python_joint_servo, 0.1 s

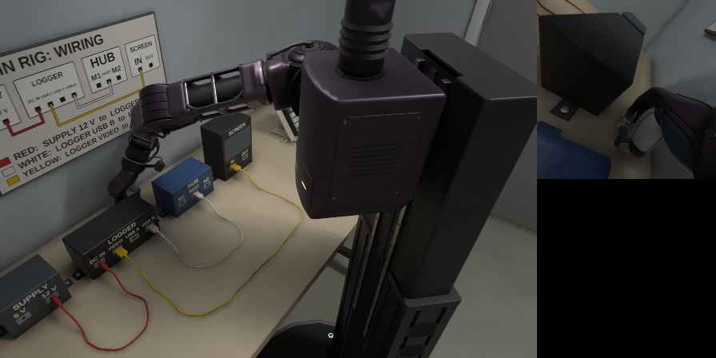R joints 77 9 135 59 -63 -66 -127, 522 -331 13, -3 4 -100, 81 59 0, 6, tips 14 25 91, 15 50 92, 6 37 61, -8 34 54, -18 33 49. Torso joints 742. Base. Camera 245 472 730, -11 -77 -63, -99 14 0
arm.servo_j([1.346, 0.162, 2.360, 1.035, -1.104, -1.151, -2.214])
arm.gripper.move(0.006)
arm.move_thumb(0.014, 0.025, 0.091)
arm.move_index(0.015, 0.050, 0.092)
arm.move_middle(0.006, 0.037, 0.061)
arm.move_ring(-0.008, 0.034, 0.054)
arm.move_little(-0.018, 0.033, 0.049)
torso.move(0.742)
base.move(0.000, 0.000, 0.000)

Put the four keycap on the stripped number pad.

arm.servo_j([1.483, 0.110, 2.307, 1.218, -1.139, -1.227, -2.234])
arm.gripper.move(0.004)
arm.move_thumb(0.014, 0.026, 0.090)
arm.move_index(0.015, 0.048, 0.091)
